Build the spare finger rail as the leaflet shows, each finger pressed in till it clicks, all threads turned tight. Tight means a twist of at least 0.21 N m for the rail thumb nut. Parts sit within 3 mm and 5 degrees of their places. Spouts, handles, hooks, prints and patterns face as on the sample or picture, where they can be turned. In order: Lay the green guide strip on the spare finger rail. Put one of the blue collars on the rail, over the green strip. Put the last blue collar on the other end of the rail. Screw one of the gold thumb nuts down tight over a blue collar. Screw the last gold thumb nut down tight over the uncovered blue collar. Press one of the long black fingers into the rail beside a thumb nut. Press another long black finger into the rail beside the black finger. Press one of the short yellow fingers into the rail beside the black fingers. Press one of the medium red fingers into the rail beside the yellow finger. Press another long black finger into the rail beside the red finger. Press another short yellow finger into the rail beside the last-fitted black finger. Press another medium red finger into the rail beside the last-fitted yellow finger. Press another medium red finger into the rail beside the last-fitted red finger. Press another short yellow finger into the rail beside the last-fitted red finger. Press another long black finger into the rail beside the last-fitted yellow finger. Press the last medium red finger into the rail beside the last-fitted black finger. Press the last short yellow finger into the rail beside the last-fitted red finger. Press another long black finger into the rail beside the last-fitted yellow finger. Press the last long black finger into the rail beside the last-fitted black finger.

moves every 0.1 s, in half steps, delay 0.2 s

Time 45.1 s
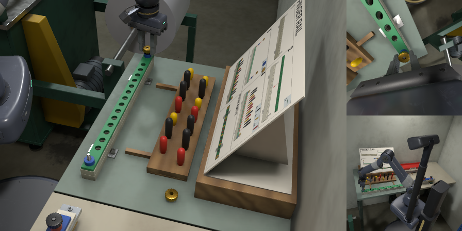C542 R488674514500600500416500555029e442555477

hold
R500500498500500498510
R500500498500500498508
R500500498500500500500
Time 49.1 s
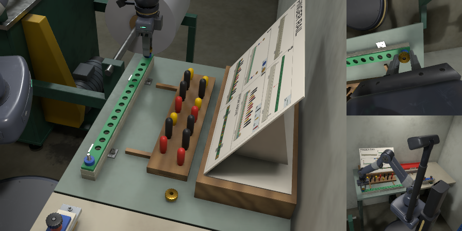C542 R488675513500600499514501599029e442555478

R500498498502546500500
R500498498502586500500
R500498498502600500500
R500498498502606500500
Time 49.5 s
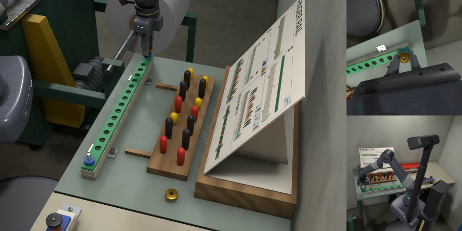C542 R488675513500600499538500593029e442555477

R500498498502608500500
R500498498502606500500
R500498498502606500500
R500498498501606498500
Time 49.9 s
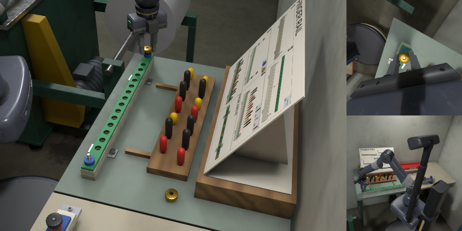C542 R488675514500600499593501538029e442555478

R500498498501606498500
R500498498501606498500
R500498498501608498500
R500498498501606498500
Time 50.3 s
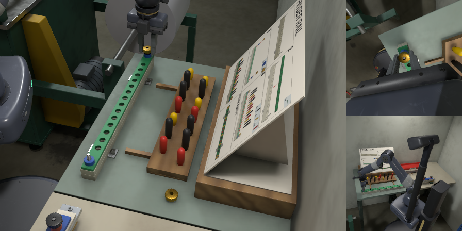C542 R488675514499600499591500460029e442555478

R500498498501604498500
R500498498501606498500
R500498498502606500500
R500498498502604500500
